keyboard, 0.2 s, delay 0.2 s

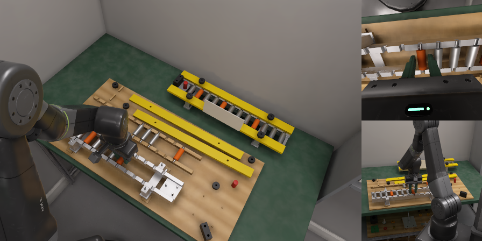R -142 843 391, 0 100 0, -85 0 52, 26. Base. Camera 905, 5 84 54, 100 -6 0

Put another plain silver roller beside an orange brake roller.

> d2 r12 w4
